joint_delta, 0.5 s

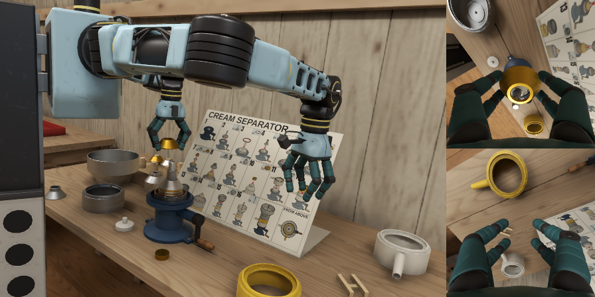R joints 97 77 -105 99 90 -81 -69, 451 -416 230, 0 0 -100, 0 100 0, 37, tips 19 -26 132, 19 27 131, -19 26 131, -19 -25 131. L joints 75 16 -85 124 -102 100 103, 278 -12 244, 0 1 -100, 100 -5 0, 53, tips 19 34 131, 19 -35 131, -19 -35 131, -19 34 131. Torso joints 745. Base. Camera -76 -939 473, 49 84 -22, 87 -49 9

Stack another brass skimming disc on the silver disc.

R500499500501500499502500t500500500i500500500m500500500r500500500 L481344419352441433482485t499490499i500517497m500517497r500484497 B500500500
